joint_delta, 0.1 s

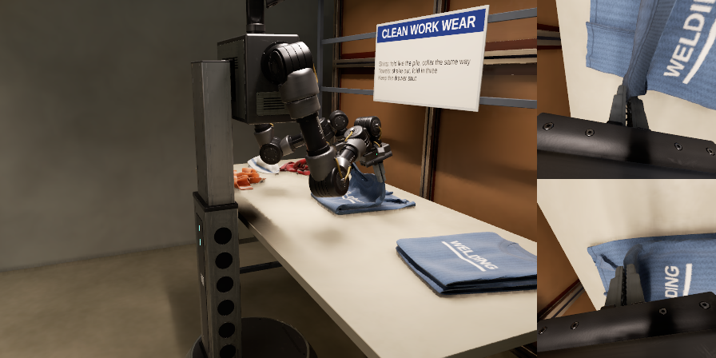R joints 14 6 -31 114 7 -107 -65, 486 -137 946, 33 -1 -94, -94 2 -33, 4. L joints 17 3 -34 109 12 -104 -74, 504 94 945, 33 -4 -94, -94 11 -33, 4. Torso joints 876. Base. Camera -442 -1445 1340, 33 91 -24, 94 -35 -1

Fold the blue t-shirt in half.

R488537462574466501574496 L490542455577491502553499 B500500500
